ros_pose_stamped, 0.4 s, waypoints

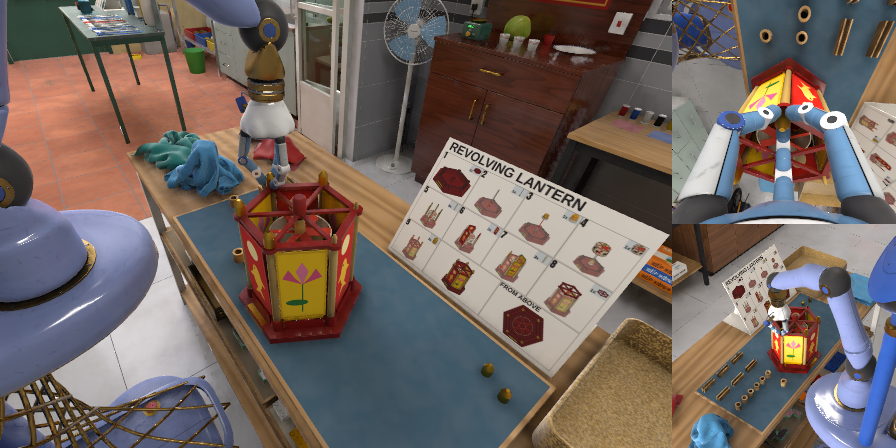R 447 -63 1046, -6 -3 -100, 89 -46 -4, 10, tips 0 -12 146, 10 5 145, -15 7 146. Base. Camera 187 -594 1396, 49 61 -62, 80 -60 4
pose: {position: {x: 0.4467, y: -0.0630, z: 1.0455}, orientation: {x: -0.852, y: -0.522, z: 0.036, w: 0.002}}
gripper: {position: 0.0105}
thumb: {thumb_x: 0.0000, thumb_y: -0.0124, thumb_z: 0.1456}
index: {index_x: 0.0096, index_y: 0.0050, index_z: 0.1447}
middle: {middle_x: -0.0147, middle_y: 0.0073, middle_z: 0.1458}
base: {forward: 0.0000, left: 0.0000, turn_left: 0.000}

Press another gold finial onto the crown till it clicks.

pose: {position: {x: 0.4469, y: -0.0630, z: 1.0459}, orientation: {x: -0.852, y: -0.522, z: 0.036, w: 0.003}}
gripper: {position: 0.0187}
thumb: {thumb_x: 0.0000, thumb_y: -0.0165, thumb_z: 0.1453}
index: {index_x: 0.0135, index_y: 0.0070, index_z: 0.1450}
middle: {middle_x: -0.0184, middle_y: 0.0091, middle_z: 0.1453}
base: {forward: 0.0000, left: 0.0002, turn_left: 0.000}
